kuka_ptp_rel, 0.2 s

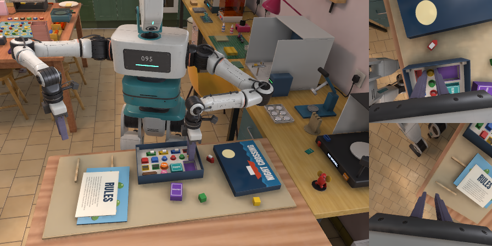R joints 106 60 -99 109 -81 92 -81, 431 -290 152, 0 0 -100, 78 63 0, 28. L joints 70 57 -80 125 78 -91 -8, 361 223 39, 0 0 -100, 96 27 0, 24. Torso joints 352. Base. Camera 1299 240 931, -79 -4 -61, -9 99 5

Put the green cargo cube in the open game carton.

L: PTP_REL {A1 0.49, A2 0.01, A3 0.42, A4 0.18, A5 0.69, A6 -0.56, A7 0.10}
L: GRIP(33.8)
